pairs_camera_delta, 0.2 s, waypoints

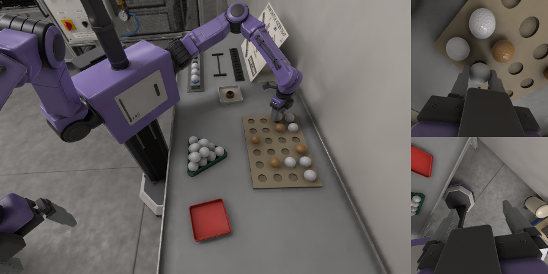R -312 200 375, 7 60 80, -66 62 -41, 94. L 339 -103 924, 7 60 80, -79 52 -32, 41. Base. Camera 1623, -7 -60 -80

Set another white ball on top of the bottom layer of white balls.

R: position x=-1 y=+0 z=+0 | L: position x=-26 y=-21 z=-40 rotation rx=+0.0 ry=+0.3 rz=+0.4 grip=-10 | base forward=+0 left=+0 turn_left=+0.0
